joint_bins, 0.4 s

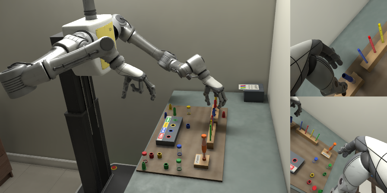R joints -17 87 31 133 -104 73 -142, 409 -387 325, 0 0 -100, 100 0 0, 104, tips 9 -10 133, 26 112 135, 7 113 135, -11 43 71. L joints 48 15 -52 89 22 -76 45, 688 -45 124, -1 0 -100, -94 35 1, 43, tips 14 -22 134, 25 -81 135, 7 -81 135, -11 -43 71. Torso joints 851. Camera 770 -1354 793, -29 86 -42, 95 28 -10

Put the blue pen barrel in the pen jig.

128 128 128 128 128 128 128 255 128 128 128 128 128 128 128 128 128 128 128 128 119 124 122 113 119 146 127 73 129 125 128 128 130 128 128 131 128 128 128 128 128
